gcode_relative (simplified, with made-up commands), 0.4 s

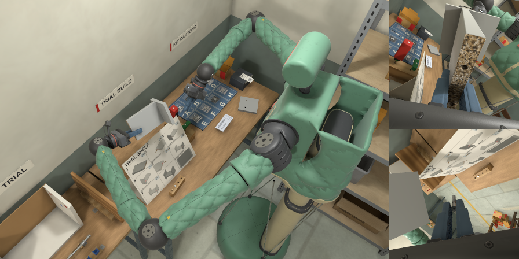R 563 38 1236, 12 68 -73, -56 -56 -61, 8. L 698 274 1237, -43 -89 -16, -81 30 50, 16. Base. Camera 39 1030 2596, 25 -53 -81, -88 -47 4

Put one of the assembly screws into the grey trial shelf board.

T1 G91 G1 X31.1 Y-56.5 Z73.7 A11.8 B-0.7 C-1.0 S0.1
T2 G91 G1 X-33.8 Y-53.2 Z-18.2 A-11.9 B3.6 C4.5 S0.0
